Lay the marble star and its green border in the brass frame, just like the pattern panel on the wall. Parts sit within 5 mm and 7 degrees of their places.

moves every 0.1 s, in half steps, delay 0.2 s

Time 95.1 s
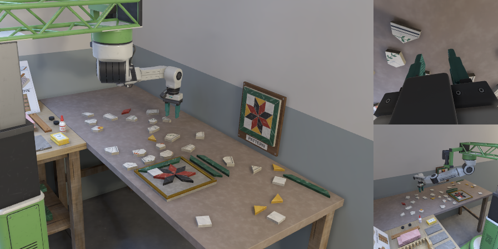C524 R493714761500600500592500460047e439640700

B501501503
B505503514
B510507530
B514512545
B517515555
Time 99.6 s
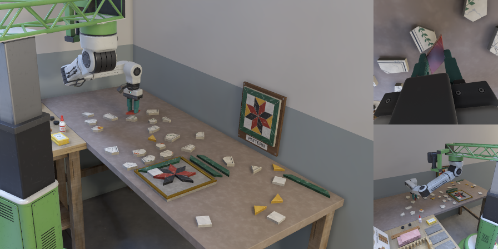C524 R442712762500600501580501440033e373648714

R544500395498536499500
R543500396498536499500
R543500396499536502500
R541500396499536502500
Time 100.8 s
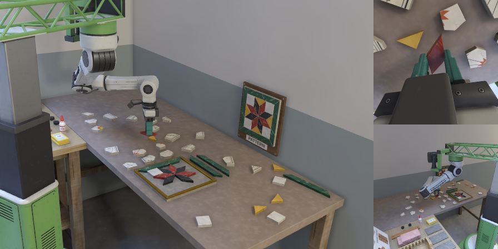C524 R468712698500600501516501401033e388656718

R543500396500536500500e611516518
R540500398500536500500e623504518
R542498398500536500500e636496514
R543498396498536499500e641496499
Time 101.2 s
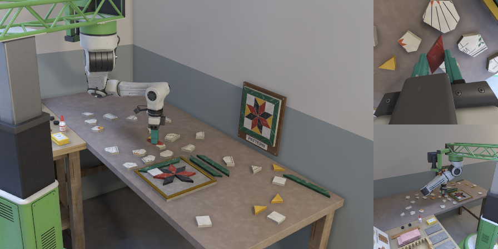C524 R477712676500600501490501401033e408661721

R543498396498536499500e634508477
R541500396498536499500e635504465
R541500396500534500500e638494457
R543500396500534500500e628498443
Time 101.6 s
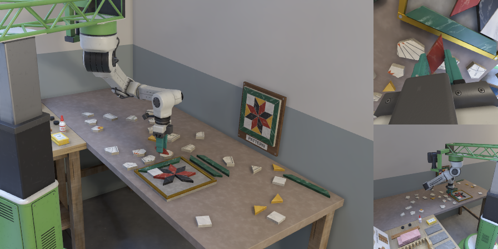C524 R487712651500600500461500408033e445661718

R543500396498536499500e611506430
R541504396498536499500
R540508399498536499500
R535514411498532499500
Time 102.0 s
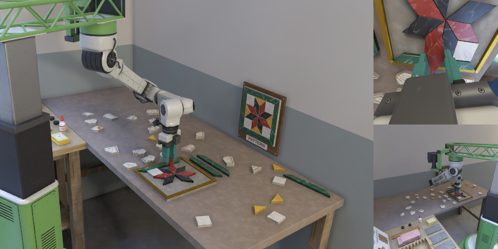C524 R496712629500600500438500421033e470662704

R531520428499526497500
R523524449501520498500
R514522467500514500500
R507512486
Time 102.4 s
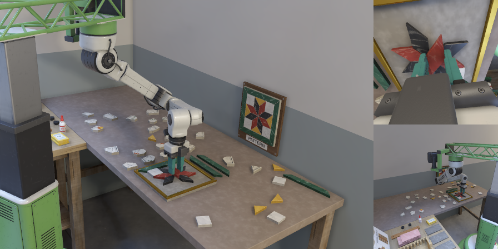C524 R503716612500600500423500437033e482663690

R501504496
hold
hold
hold
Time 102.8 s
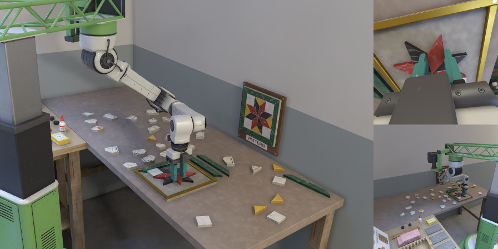C524 R504718609500600500420500440033e483663689

R499500502
R501502503
R499504502
R499506502500502500500
R499508504
R499508504
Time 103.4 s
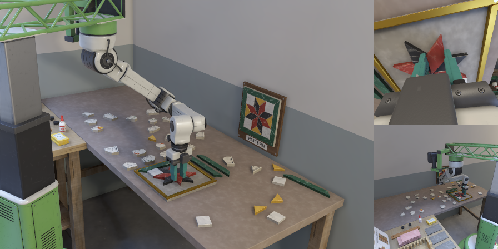C524 R504719609500600500420500440033e482664689

R498506506
R498504506
hold
R500502500
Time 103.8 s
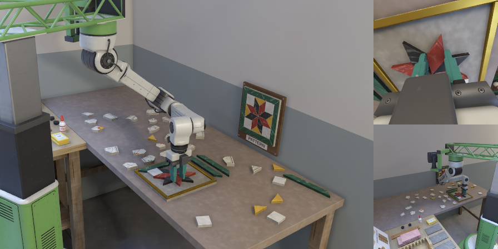C524 R504721610500600500420500441033e481664690

hold
hold
hold
R500500500500500500510
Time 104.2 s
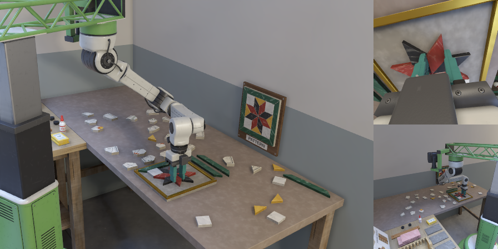C524 R504721610500600500420500441033e481664690

R500500500500500500506
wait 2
R499488497
R500470494
R509458476500506500523e530480481
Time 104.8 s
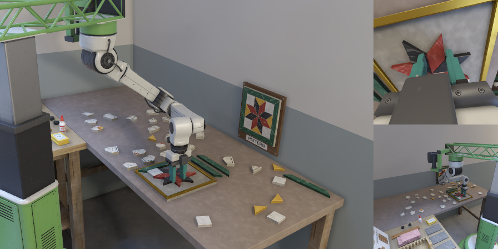C524 R504721610500600500420500441039e481664690

R521460450500512500500e549476454
R530470424500516500500e558480430
R535484406500518500500e558482413
R538492399500518500500
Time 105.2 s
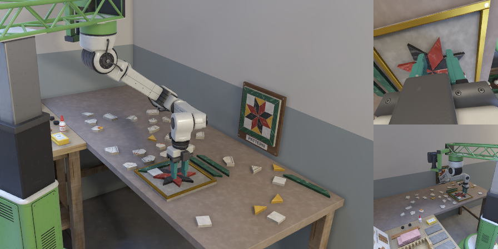C524 R507713603500600500416500445039e490660681

R540496398500518500500
R542500398499520497500
R540502398499520497500
R540504398498518499500
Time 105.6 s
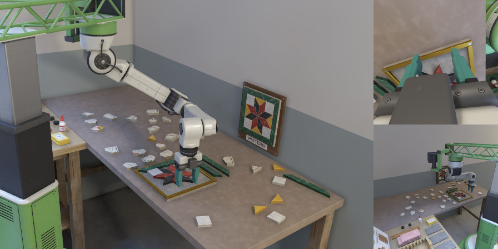C524 R514711585499600501410500455062e498657665

R542506398498518499500
R537514407498518499500e511472402
R532522420501516498500
R526526441499512497500
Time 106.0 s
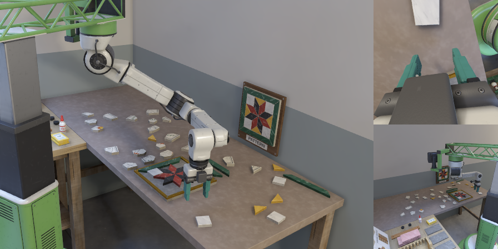C524 R523712563499600500405499468062e503652643

R517526459499510497500
R512520479
hold
hold
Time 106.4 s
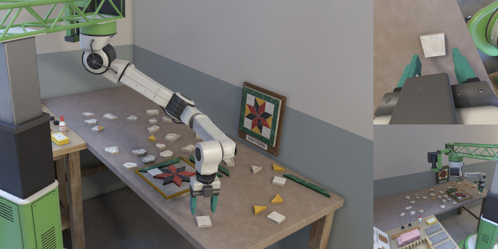C524 R528717549500600501402500478062e503649627

hold
hold
R500516500500504500500
R500528500500506500500
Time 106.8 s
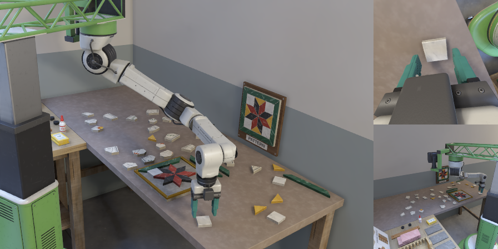C524 R529719548500600500402500479062e503649626

R500528500
R502520501
R502512501
R504506501500500500460
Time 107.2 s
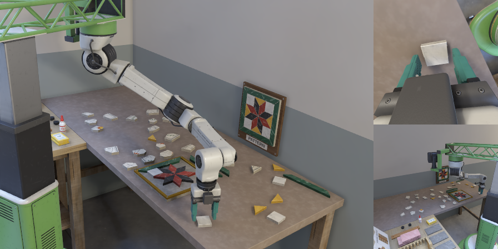C524 R529723548500600500402500481062e502650625

R502502501500500500460
R496502499500500500460
hold
R498500499500500500460
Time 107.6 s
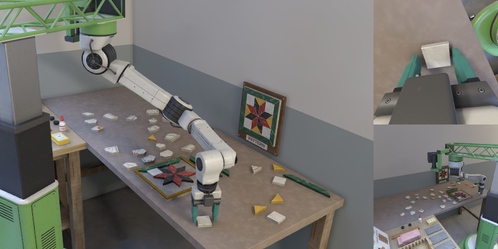C524 R529725549500600500402500481062e501651625

R500500500500500500490
R500500500500500500490
R500500500500500500490
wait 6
R500480500
R498460506500498500500
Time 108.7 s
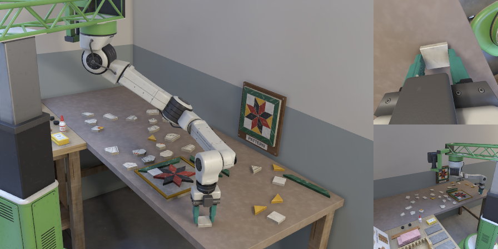C524 R529725548500600500402500481048e501651625

R488446521500492500500
R476446542499486502500e516492559
R461456564499482502500
R453472581502480501500
